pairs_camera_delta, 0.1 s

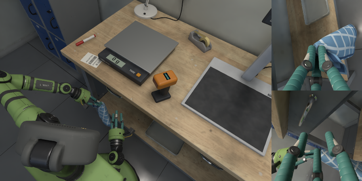R -104 135 953, -4 -85 52, 87 23 44, 37. L -222 80 1047, 70 40 59, -38 91 -16, 7. Camera 1616, 3 -54 -84

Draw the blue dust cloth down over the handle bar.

R: position x=+0 y=+0 z=+0 | L: position x=+0 y=+0 z=+0 rotation rx=-3.9 ry=-2.0 rz=-3.0 grip=+1
